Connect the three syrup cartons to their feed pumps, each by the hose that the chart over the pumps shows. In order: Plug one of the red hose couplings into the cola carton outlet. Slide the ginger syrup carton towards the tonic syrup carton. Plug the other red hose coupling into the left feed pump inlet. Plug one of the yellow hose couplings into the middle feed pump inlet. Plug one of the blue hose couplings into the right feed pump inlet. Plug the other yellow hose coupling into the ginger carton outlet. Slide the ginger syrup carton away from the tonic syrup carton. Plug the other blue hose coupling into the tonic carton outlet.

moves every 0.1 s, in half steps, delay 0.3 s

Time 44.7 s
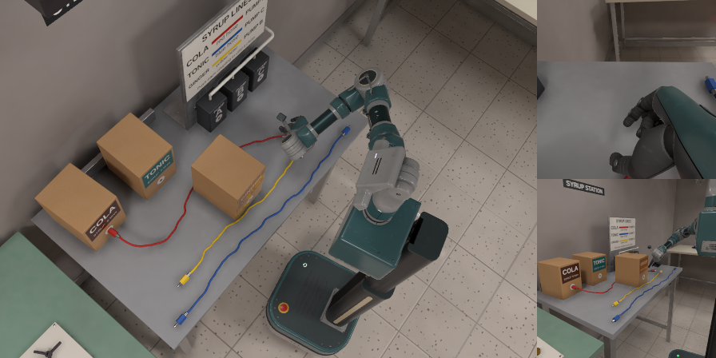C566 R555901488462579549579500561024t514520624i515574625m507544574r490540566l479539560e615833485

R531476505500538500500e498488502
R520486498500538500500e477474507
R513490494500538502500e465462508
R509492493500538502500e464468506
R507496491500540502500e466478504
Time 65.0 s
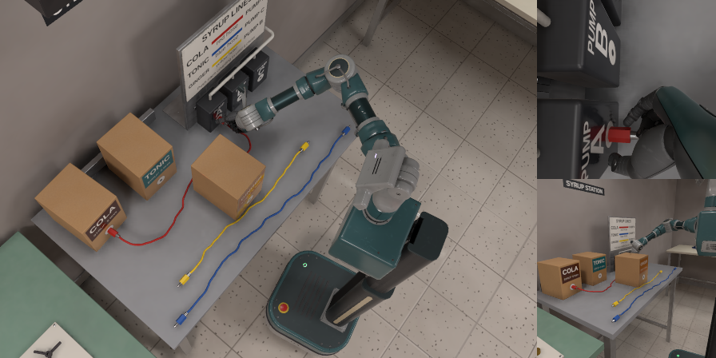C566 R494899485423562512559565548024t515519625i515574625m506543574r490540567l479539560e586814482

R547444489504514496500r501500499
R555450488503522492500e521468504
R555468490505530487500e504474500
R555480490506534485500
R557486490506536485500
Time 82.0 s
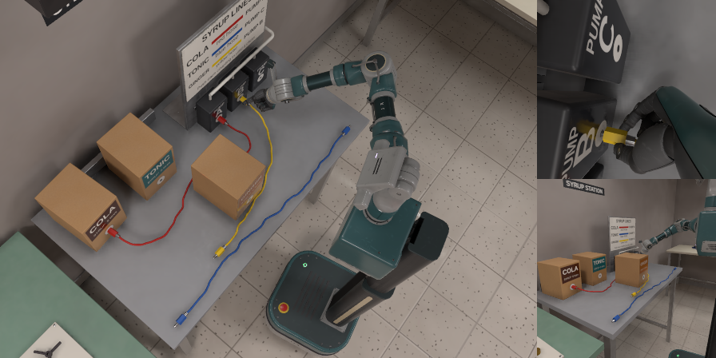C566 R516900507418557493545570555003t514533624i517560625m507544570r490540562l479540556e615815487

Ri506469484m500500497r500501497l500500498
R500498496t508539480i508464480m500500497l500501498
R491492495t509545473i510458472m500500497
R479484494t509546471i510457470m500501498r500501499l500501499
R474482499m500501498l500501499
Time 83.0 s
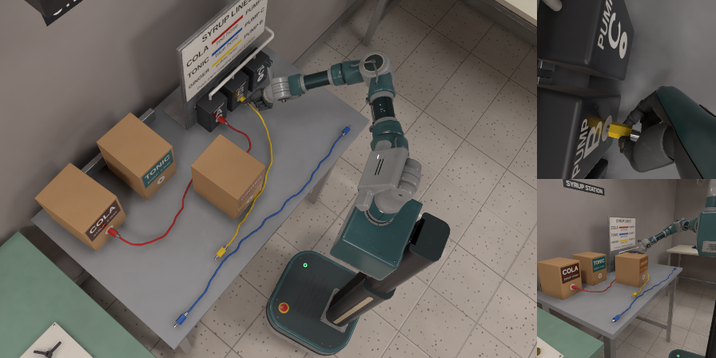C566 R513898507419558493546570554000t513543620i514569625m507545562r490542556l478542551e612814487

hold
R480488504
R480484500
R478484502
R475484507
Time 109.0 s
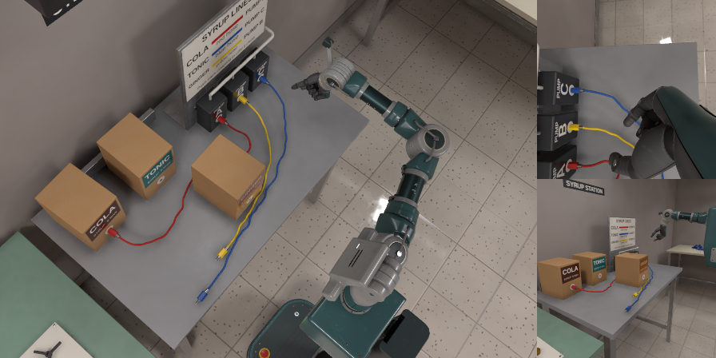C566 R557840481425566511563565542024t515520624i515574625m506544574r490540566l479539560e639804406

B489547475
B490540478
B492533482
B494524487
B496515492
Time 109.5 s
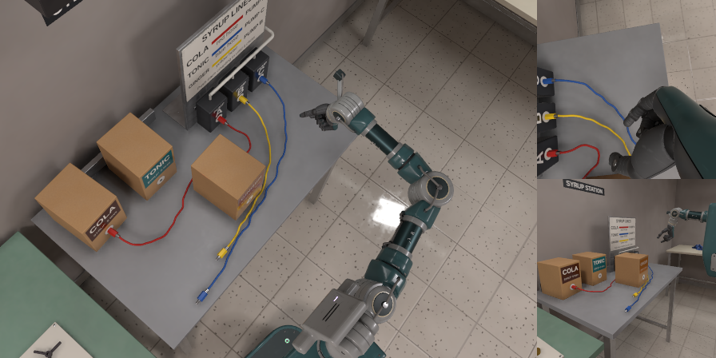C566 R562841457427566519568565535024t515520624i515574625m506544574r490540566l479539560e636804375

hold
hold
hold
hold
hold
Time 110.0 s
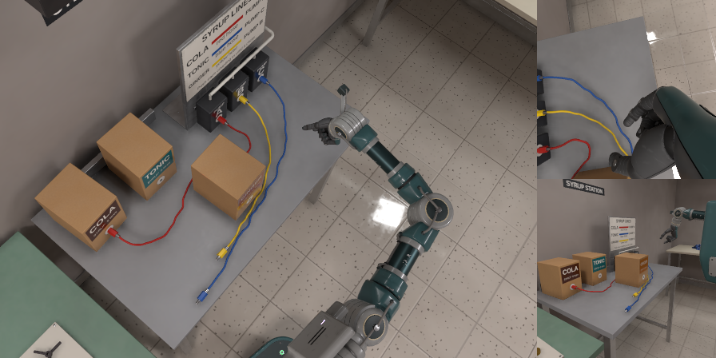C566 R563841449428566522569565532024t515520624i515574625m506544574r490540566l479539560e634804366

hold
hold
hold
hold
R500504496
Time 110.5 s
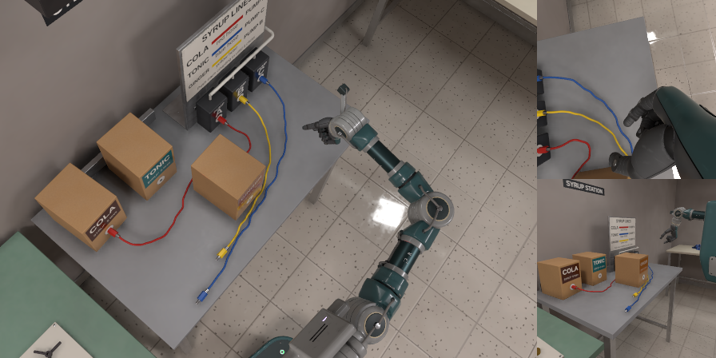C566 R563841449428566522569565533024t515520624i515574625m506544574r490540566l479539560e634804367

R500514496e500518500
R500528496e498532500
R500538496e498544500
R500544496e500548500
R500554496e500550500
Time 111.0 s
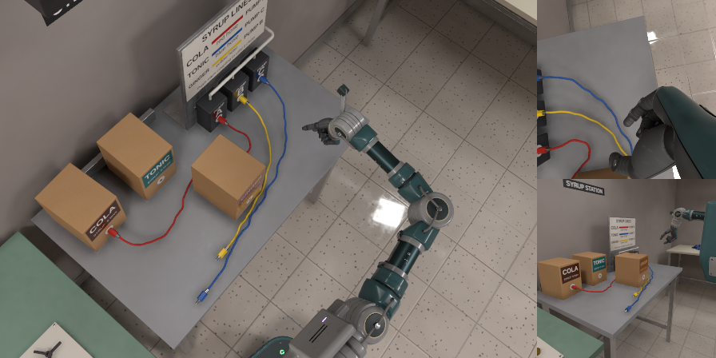C566 R563842449428566522569565533024t515520624i515574625m506544574r490540566l479539560e634805367

R500554496e500548500
R500548496e500546500
R500542496e500544500
R500538496e498544500
R500540498e498544500
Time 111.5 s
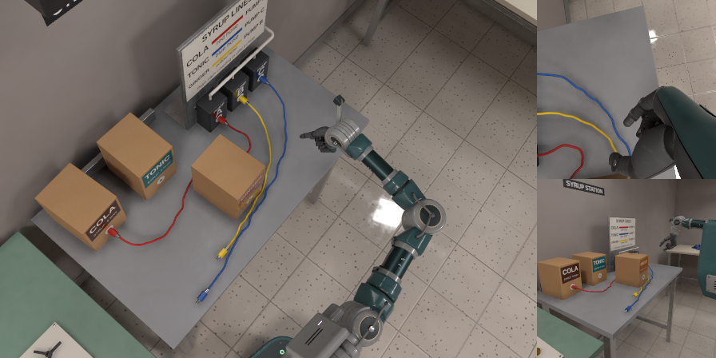C566 R563856449428566522569565532024t515520624i515574625m506544574r490540566l479539560e635818366

R500540498e498544500
R500542496e500546500
R500544496e500546500
R500544496e500544500
R500538496e498542500
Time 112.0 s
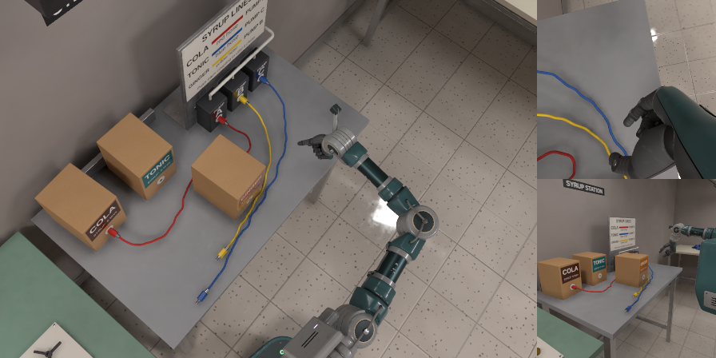C566 R563869449428566522569565533024t515520624i515574625m506544574r490540566l479539560e635833366

R500530496e498542500
R500520498e496532502
hold
hold
hold
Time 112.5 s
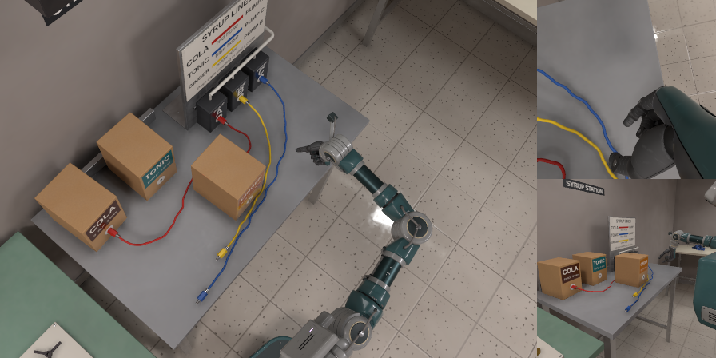C566 R563879449428566522569565533024t515520624i515574625m506544574r490540566l479539560e635842366

hold
hold
R494500483502492498500
R486500465504482496500
R478498450505474493500
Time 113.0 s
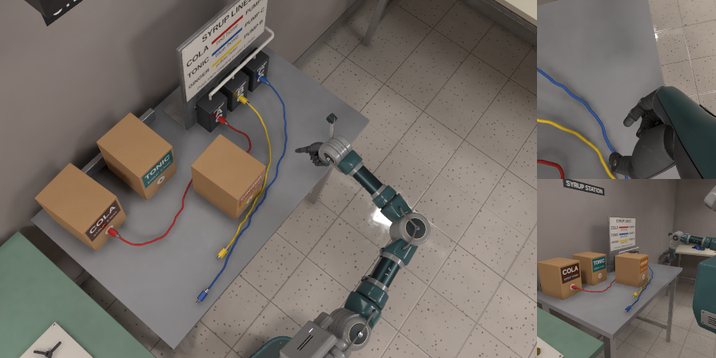C566 R563880449428566522569565533024t515520624i515574625m506544574r490540566l479539560e634843367

R473498441507468493500
R468500433507466493500
R466500429507464491500
R464502428507464491500
R462504426507464493500
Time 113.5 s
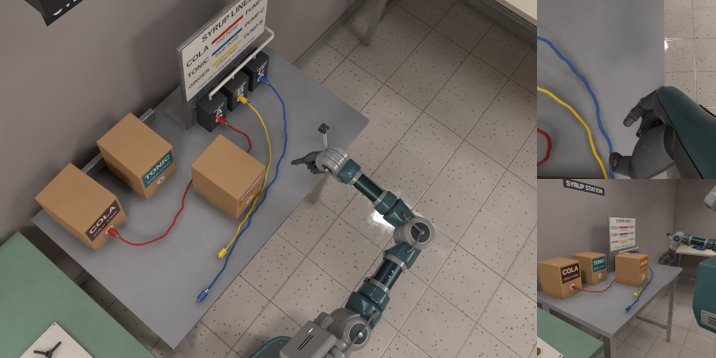C566 R559881437428569509563559550024t515520624i515574625m506544574r490540566l479539560e638845364

R461504424510464495500
R459506422510466497500
R455506422510466497500
R453508423510464497500
R453510425510464497500
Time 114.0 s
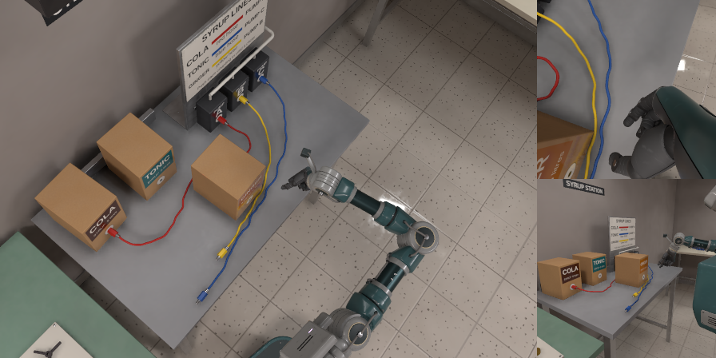C566 R548882415433574491544550575024t515520624i515574625m506544574r490540566l479539560e642848361

R452510427510464499500
R452512431510464499500e492490505
R451512435510466501500
R451512441510466501500
R454516445510464501500
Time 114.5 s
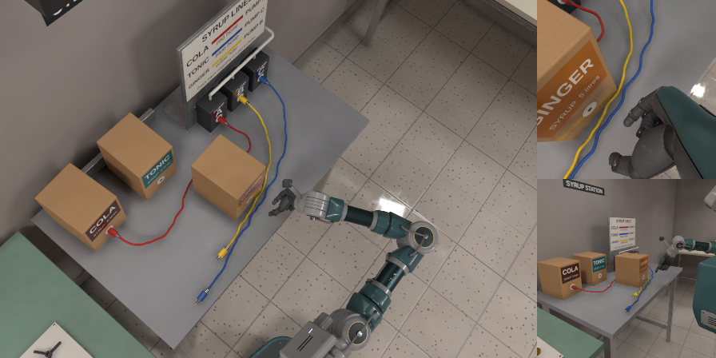C566 R536885396440577478520542589024t515520624i515574625m506544574r490540566l479539560e641848362

R457516452510464503500
R457516456511466505500
R457516460509466505500
R460516464509466505500
R460514470509466507500
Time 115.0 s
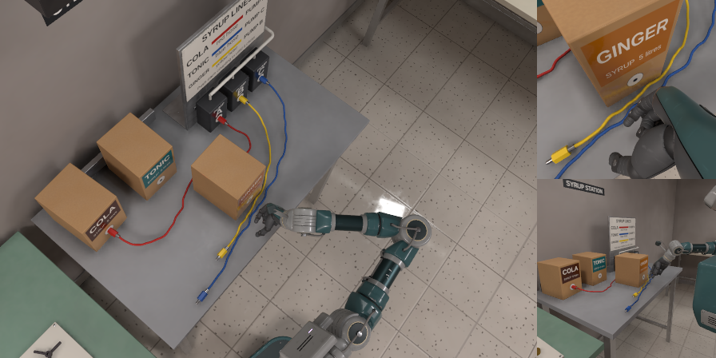C566 R524889381448579467489533594024t515520624i515574625m506544574r490540566l479539560e636846366

R463516474509464507500
R465516478509466507500e479498512
R466516480509466509500e479492510
R466516484507466509500e479500512
R468516485507466509500e477506513
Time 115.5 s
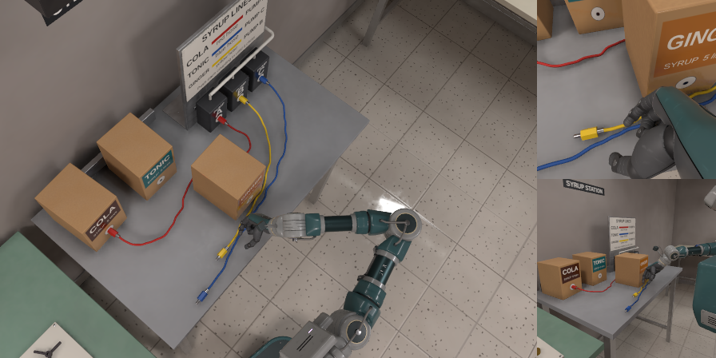C566 R514894373457579457457524587024t515520624i515574625m506544574r490540566l479539560e630845370

R470516485505466510500
R470516487505466510500
R475512491505472508500
R481508494503480506500
R491504495502490504500
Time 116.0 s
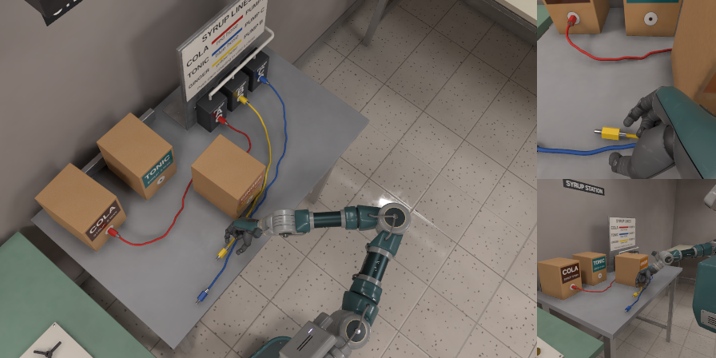C566 R505899368465579449429514569024t515520624i515574625m506544574r490540566l479539560e623845374

hold
R502498496500500500500
hold
hold
hold
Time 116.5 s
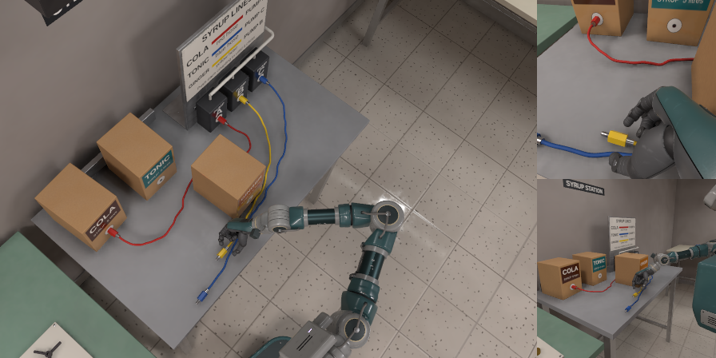C566 R502900368469578446421510560024t515520624i515574625m506544574r490540566l479539560e619846376

hold
R498500496
R498502496
hold
R500500498
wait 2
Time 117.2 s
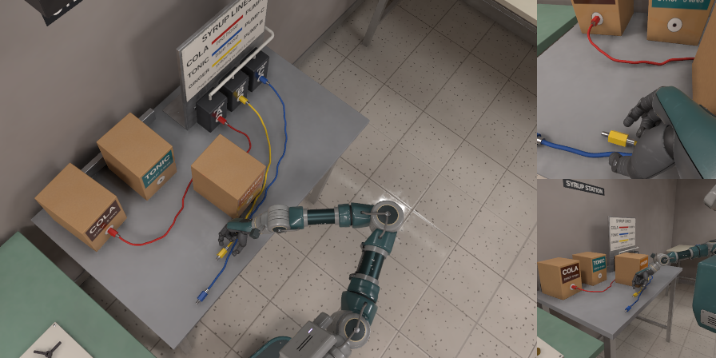C566 R502901368469578446421510560024t515520624i515574625m506544574r490540566l479539560e618846376

R496508498t500504500i500495500
R490520499
R488524501t500504500i500495500
R488524501t500499500i500499500
R490522501t500508498i501491498m500500499r500500499l500500499
R490522501t500501500i500498500m499500500r500500499l500499500
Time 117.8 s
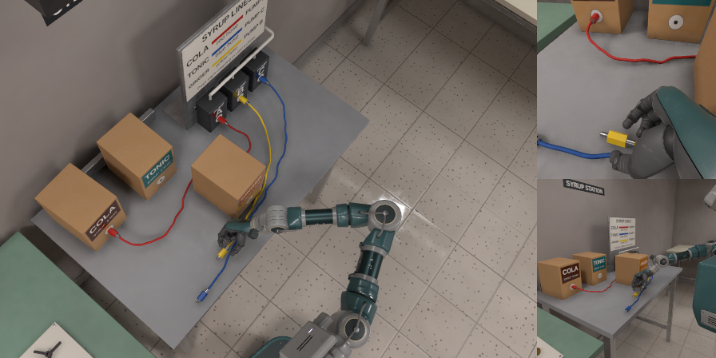C566 R500904368469578446421510560018t515524624i515570625m506544574r490540566l479539560e616847377

R492520501t500506499i501494499l500499500
R496518500t501517496i502484495m500500498r500500498l500500498
R498510498t500501500i500499500m500500501r500500501l500501500
Rt499495502i499507502r500500501
Rt499494501i499509502
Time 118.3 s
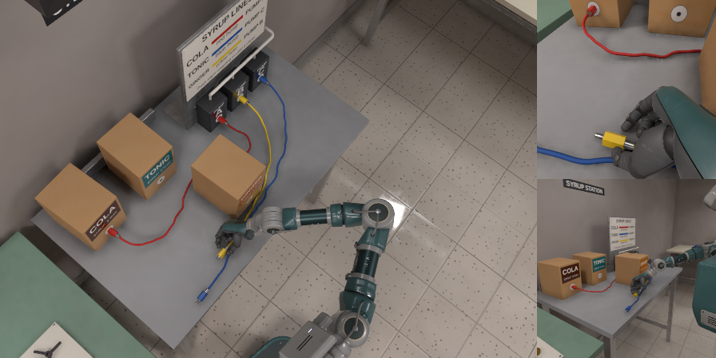C566 R498910369469578446421510560006t516531623i516561624m506544573r490540565l479539559e613849378

Rt500502500i499500500
Rt501517495i501486496m500500497r500500498l501500499
Rt503530489i504474489r500500497l501500497
Rt504532486i506470486m500500497r500500497
Rt503528488i503474488m500500497r500500497l500500498
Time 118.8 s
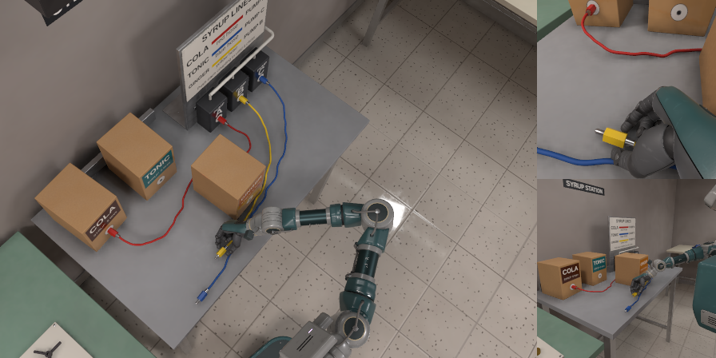C566 R498910369469578446421510560010t515528624i516563625m506543574r490540566l478539559e613849378

Rt502523492i501479491m500500497r500500497l500500498
Rt503526490i503476489m500500497r500500497l501501498
Rt504529487i503473487m500500497r500500497l501501498
Rt505531486i505472486m500500497r500501497l500501498
Rt504528489i504476489m500500497l500500498
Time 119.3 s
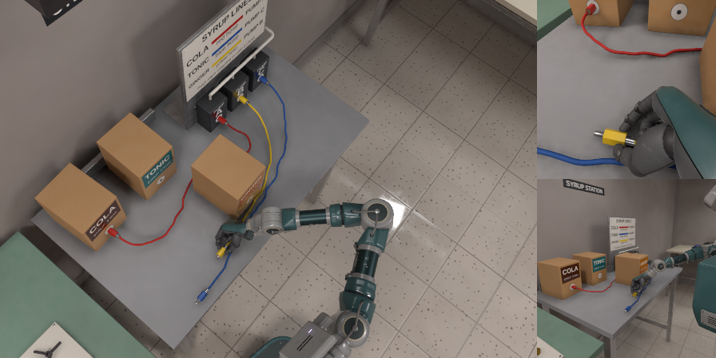C566 R498910369469578446421510560005t515531624i517560624m506544569r490540561l479540555e613849378

R502498496t503525490i503478490m500500497r500501498l500500498
R507488491t504528488i504475489l500501498
R513474487t505527489i501477490m500501498r499501499
R522458483500506500500t508519494i497487495r499501498e531482487
R530448483498514498500t509513497i501491497m500501499l500501499
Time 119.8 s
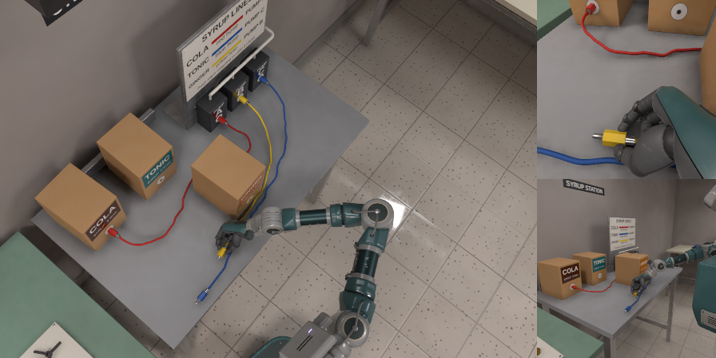C566 R498910369469578446421510560004t512532623i522558624m506544564r491541557l479541552e613849378

R533454488498524496500t507514496r500501499
R530466497497530494500t505516495i502488496
R527476503495534494500t503514495i502489496r500501500
R525478505495536494500t502513496
R525480509495536494500l500499501
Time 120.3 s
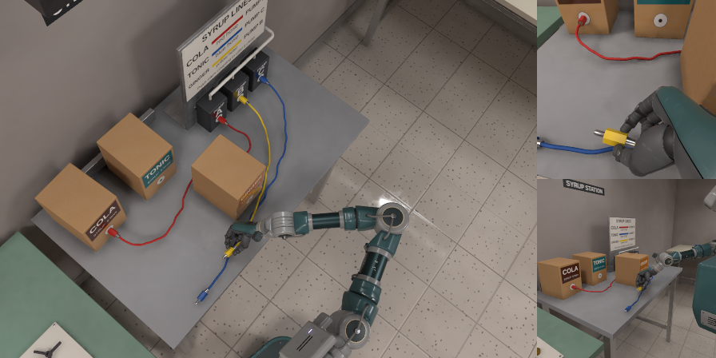C566 R506899367462578451432513572006t515531624i516560624m506545562r490542555l478543550e624845373

R527480509495534494500t502515495i501487495
R529482511495534494500t503513496i501489496
R530484513494536497500
R530486517494536497500t504515495i502487495
R532488519494534497500t504513496i502488496
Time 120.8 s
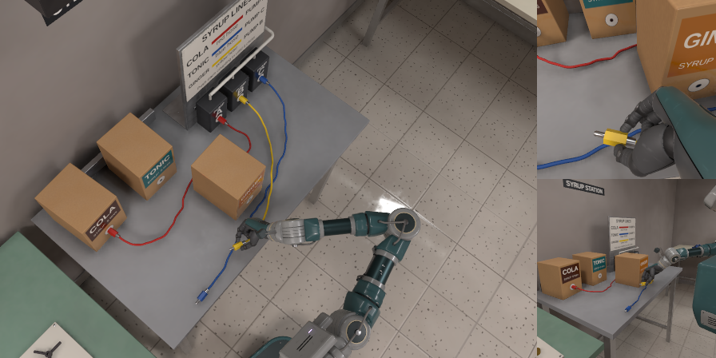C566 R513894370452578460457519588006t513532623i516560624m506545562r490543556l478542551e629845370

R535490522494534497500t503515496i502487496
R535492524494536497500t503513496i502489496
R536498530494536497500e517498488
R534504534494534499500t503514495i501486495
R532506539494534499500t503513496i501488496
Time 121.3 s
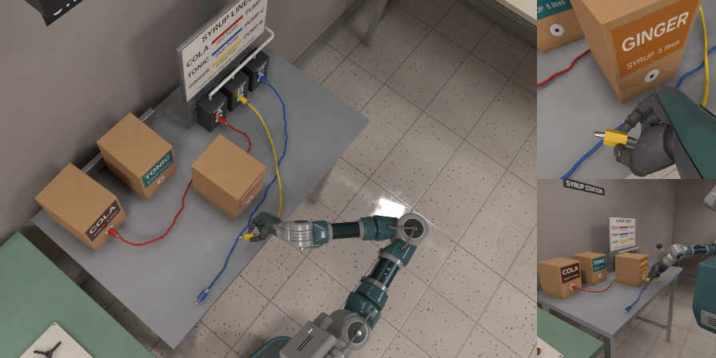C566 R521891377443578473490525596006t513532623i516561624m506545562r490543556l478542551e635846367

R532512539494536499500
R528514539494536501500
R524516540494536501500
R520516536494536501500
R514516533494534503500
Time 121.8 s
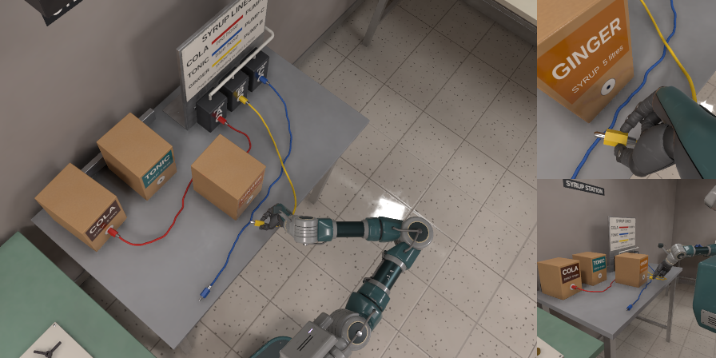C566 R530893388437577489522532592006t513532623i516560624m506545562r490543556l478542551e638847364

R507516529494534503500
R501516528494532501500
R488514523496520500500
R482510518500508500500
R487504507
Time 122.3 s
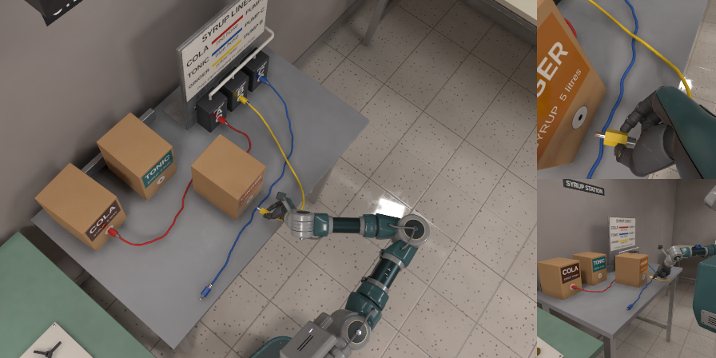C566 R534897399434575505549538578006t513532623i516560624m506545562r490543556l478542551e636847366

R496500500
hold
hold
hold
hold
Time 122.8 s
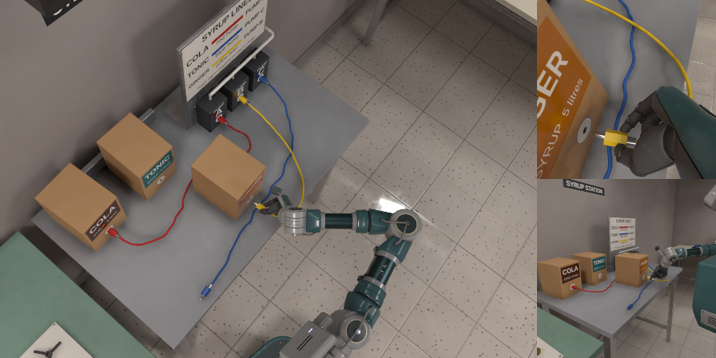C566 R532899403435575508554539575006t513532623i516560624m506545562r490543556l478542551e631846369

R494498497495506494500e487484507
R492496497491512489500
R488494499490514485500t503514495i502487495
R490496499490514485500t503513496i502488496
hold
R500498498498502498500
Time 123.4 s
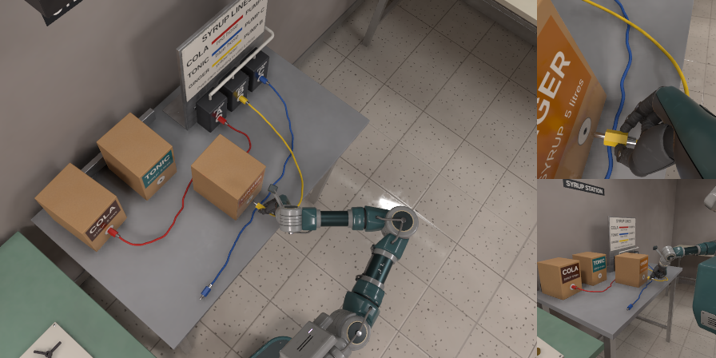C566 R531899403439579509560539570006t513532623i516560624m506545562r490543556l478542551e627844371

hold
hold
R498500500
R496502502
R494502505
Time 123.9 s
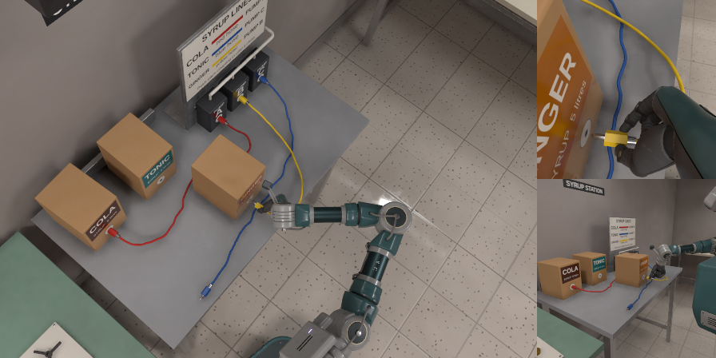C566 R530899403444582508565538565005t512532623i517560624m506545562r490543556l478542551e622841374

R490500505
R489498505500502498500
R488498503500504498500
R488496501500508498500
R488494499500510498500
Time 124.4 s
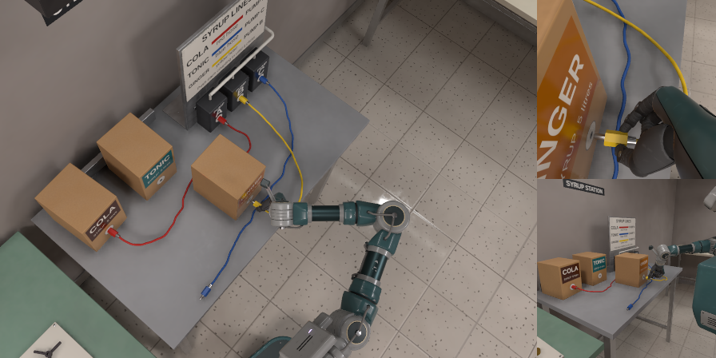C566 R528900405444582508566538565005t512532623i517560624m506545562r490543556l478542551e620841374

R484494500500508498500t505514496i501487495
R480496502t506517495i502483494
Rt507520493i503480492
Rt507522491i504476489
R496496498t507524490i504473487
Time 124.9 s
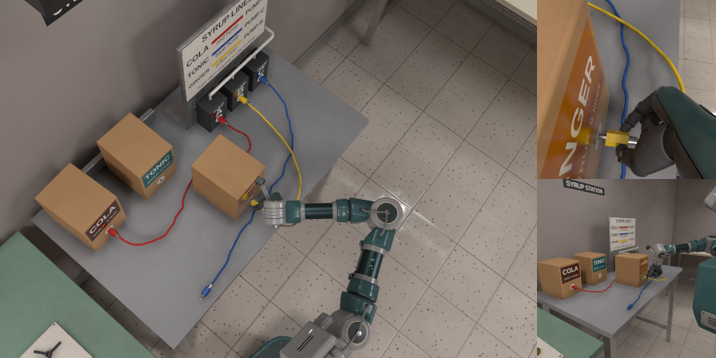C566 R526899405447584511571537560005t511533623i516561624m506545562r490543556l478542551e615840376

Rt507527488i505470485
Rt507526488
hold
hold
hold
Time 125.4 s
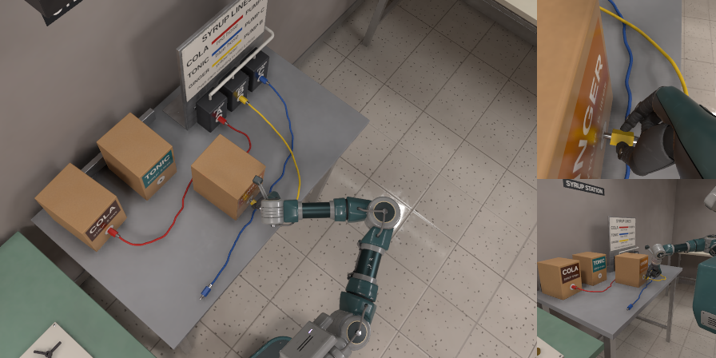C566 R524899406447584511571537560002t512536622i516561624m506545562r490543556l478542551e613839377

hold
hold
hold
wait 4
R487492495t508529486i507467481
R477486494t510537479i509460474
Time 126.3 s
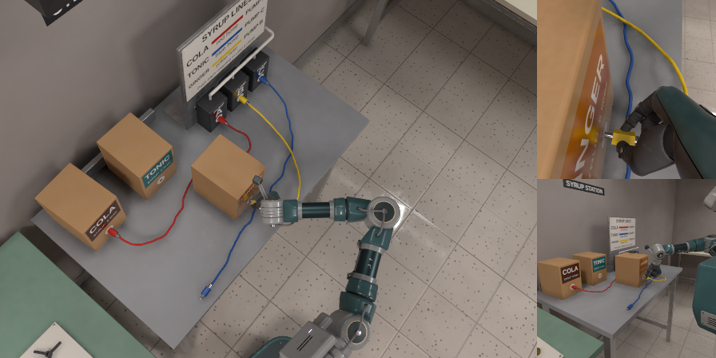C566 R524899406447584511571537561001t512537622i516560624m506545562r490543556l478542551e613839377

R472486499t510538478i509459472
R470490503t509539477i510456470
R474494505t509535479i511452467
R481494506t510530482i512448466
Rt510526484
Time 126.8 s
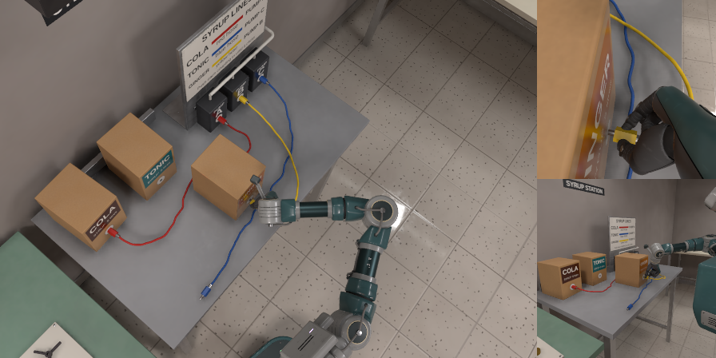C566 R522898406447584511571537560000t513540621i515563624m506545562r490543556l478542551e610838377

Rt510524485i513444465
hold
hold
R488494497
R487492493t510524486
R479492496
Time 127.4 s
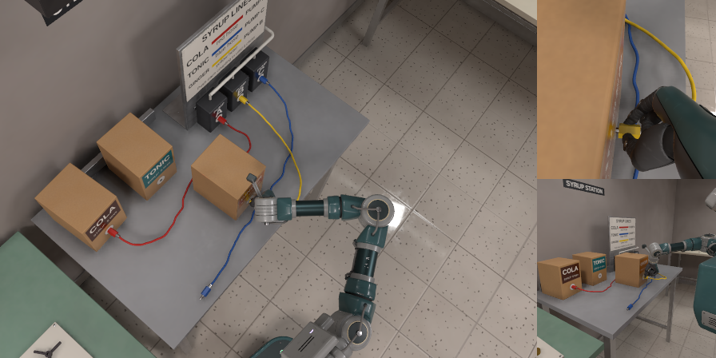C566 R520898406447584511571537560000t510548618i514570625m506545562r490543556l478542551e608838378

R470490499t510523487
R472490501t510527482i512444469
hold
hold
hold
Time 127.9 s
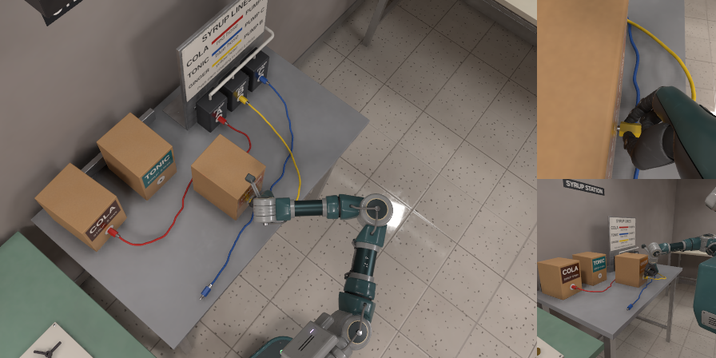C566 R519897406448585511572536559000t510551617i514574625m506545562r490543556l478542551e606837378

R488494501t510522485
R490496503
R479496506
R467494512
R471492507
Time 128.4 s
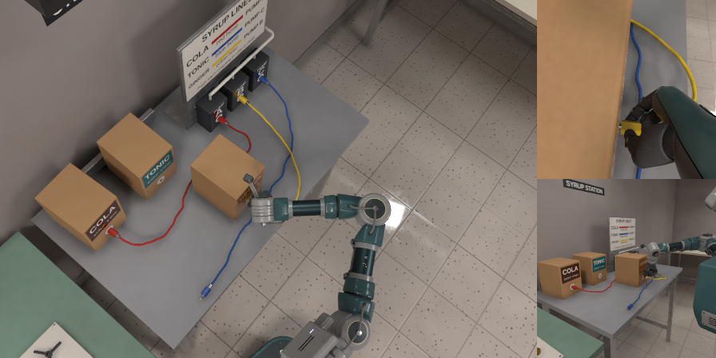C566 R518897406448584511572537559000t510553616i513578625m506545562r490543556l478542551e605837379

hold
hold
hold
hold
hold
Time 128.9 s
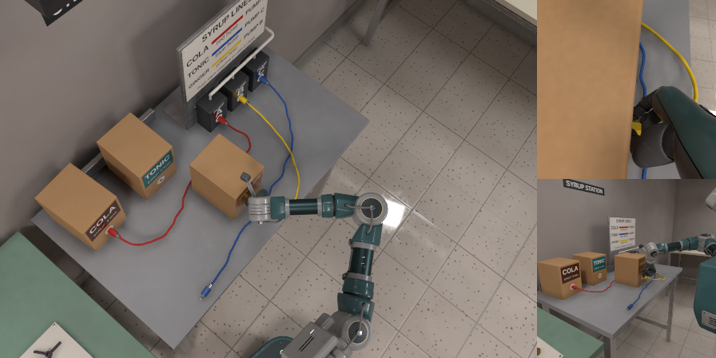C566 R515897407448585511572537559000t509555615i513579625m506545562r490543556l478542551e603837379

R492496501
R502500500t508516490i509449482
R511506505t502506497i502481498
R515510510t499500500i500501500
R511510507t500502498i500505499
R509508505t501503498i500506499
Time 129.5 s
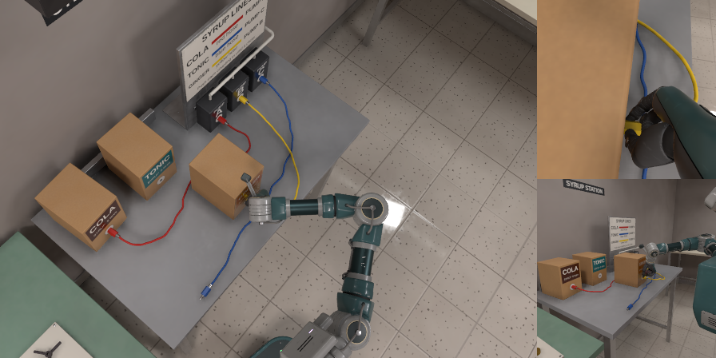C566 R516898407447584511571537560000t509551617i514576626m506545562r490543556l478542551e605838379

Rt501503498i499505500
Rt501502498i499504500
R504508502t502504498i500501500
Rt502505497i500499500
R504504500t503497501i501500500m500499503r500499502l500500501
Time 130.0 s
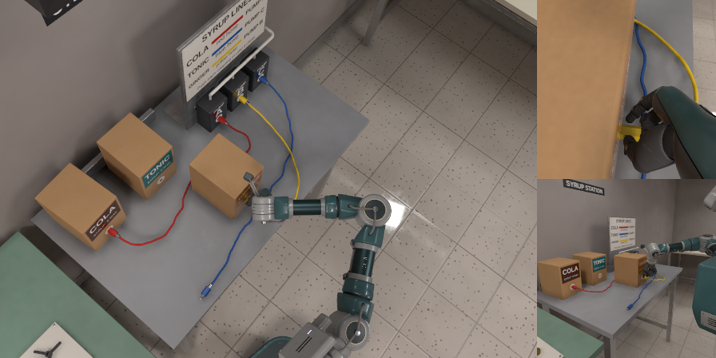C566 R517898408446583511570537561003t508546618i513582625m506545562r490543556l478542551e606839379

R502494500t505480505i501501500m500498507r500497503l500500503
R501482494t508471506i502500500m500498507r500498506l501499503
R503464475t506474504i501497500m500500506r500499504l501498505
R505452455500502502500t506482502m500501505l501499503e511478493
R504452441500510502500t504483500i500504500r500500502l500500503
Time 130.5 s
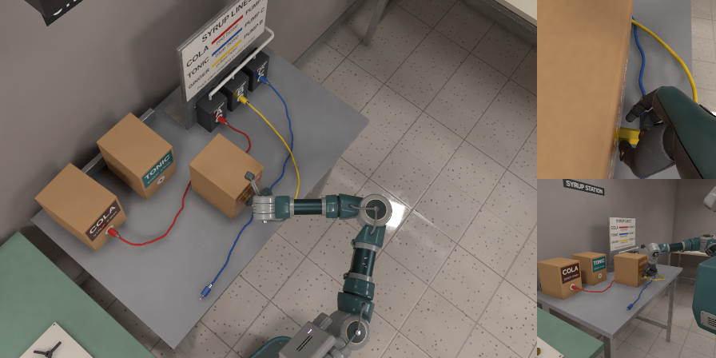C566 R518898409447584511571537560015t511533621i514583625m506543567r490541558l478541553e607839378

R501458436500518504500t500488500i500511500m500500502r500500502l500500502
R492468445501526506500t498492500i500511500r500500502
R483476456499532506500i500505500r500500502
R476482462499534506500r500500502l501500501
R472482465501534508500r500500502
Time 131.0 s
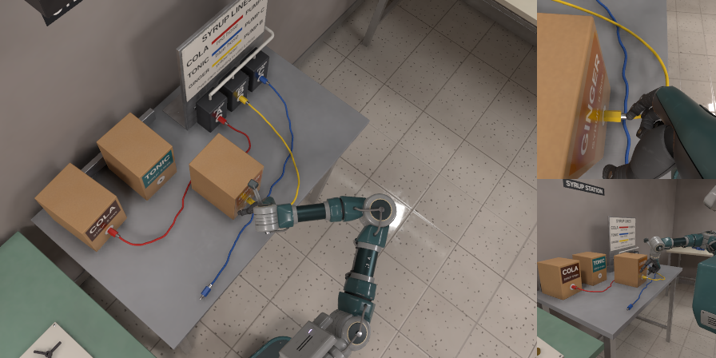C566 R519886396445582517575539554048t516503624i515589625m506544574r490540563l478540558e608833377

R472484467501534508500l500499501
R472484467503534508500l500499501
R468488469503534508500
R467490471503536508500e439482497
R465494474503536508500e441482494
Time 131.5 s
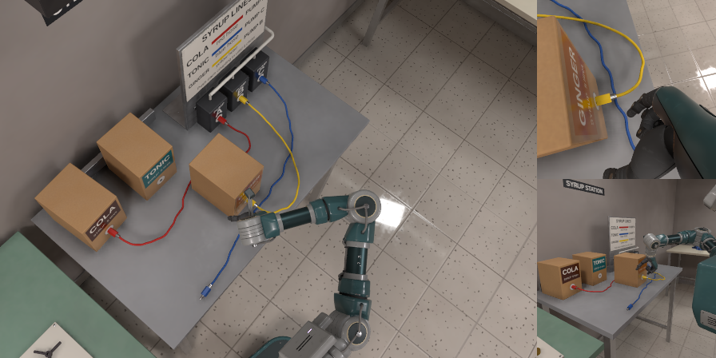C566 R512881387448578534585544527051t515501624i515592625m506543574r490540566l479539559e595829378

R461496478505534508500e436478489
R460504486505534506500e436476485
R457506493507534505500e434482483
R456512503507534505500
R453518513507534505500
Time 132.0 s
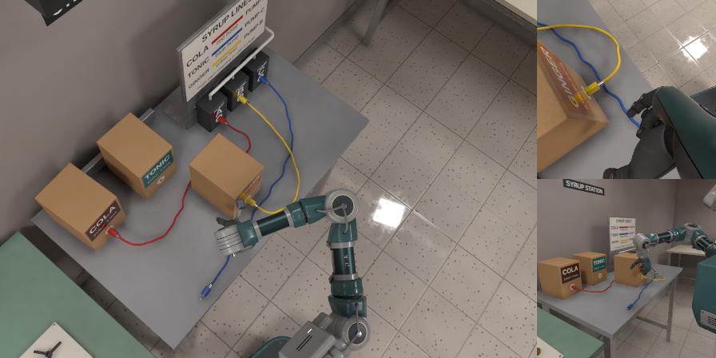C566 R503880382458573553587550500051t515501624i515592625m506543574r490540566l479539560e578823377

R455524527507534505500
R456526537507534505500
R459528545509534505500
R459528551509534505500
R464528554508534503500
